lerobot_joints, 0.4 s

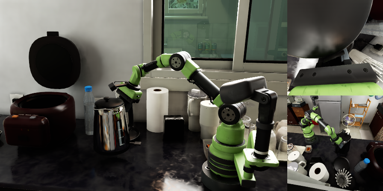R joints 28 49 67 4 52 -110, 428 -189 200, 41 1 -91, 77 -53 34, 26. Camera 165 946 638, 14 -94 -31, -99 -15 0
{"j1.pos": 28.4, "j2.pos": 48.8, "j3.pos": 66.9, "j4.pos": 3.7, "j5.pos": 51.7, "j6.pos": -110.2, "grip.pos": 27}

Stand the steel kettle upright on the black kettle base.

{"j1.pos": 34.3, "j2.pos": 47.7, "j3.pos": 68.4, "j4.pos": -0.7, "j5.pos": 48.3, "j6.pos": -91.5, "grip.pos": 0}
